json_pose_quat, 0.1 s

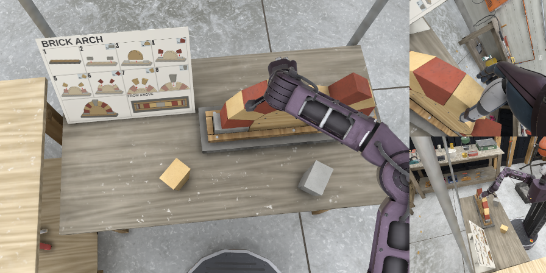R 632 -52 1061, 4 -34 -94, 99 14 -1, 76, tips 13 -5 104, 18 83 105, 4 83 106, -10 84 103, -23 84 88. Base. Camera 218 129 1873, 32 1 -95, 2 -100 0
{"arm": {"position": [0.632, -0.052, 1.061], "rotation": [0.128, 0.643, 0.745, -0.118], "gripper": 0.076, "thumb": [0.013, -0.005, 0.104], "index": [0.018, 0.083, 0.105], "middle": [0.004, 0.083, 0.106], "ring": [-0.010, 0.084, 0.103], "little": [-0.023, 0.084, 0.088]}, "base": [0.000, 0.000, 0.000]}

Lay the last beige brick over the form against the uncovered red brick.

{"arm": {"position": [0.619, -0.021, 1.071], "rotation": [0.117, 0.619, 0.770, -0.103], "thumb": [0.013, -0.006, 0.105], "middle": [0.004, 0.084, 0.106]}}
